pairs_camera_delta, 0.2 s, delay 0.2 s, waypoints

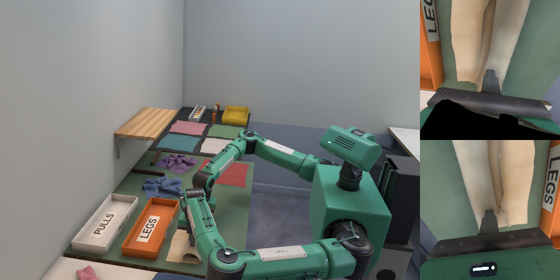R -38 358 1474, -5 92 38, -98 -11 14, 0. L -68 404 1338, -5 92 40, 98 11 -14, 0. Base. Camera 1754, 5 -92 -39

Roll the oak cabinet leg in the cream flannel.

R: position x=-2 y=+1 z=-1 grip=+1 | L: position x=-2 y=+10 z=+4 rotation rx=+0.4 ry=-0.1 rz=+0.3 grip=+1 | base forward=+0 left=+0 turn_left=+0.0
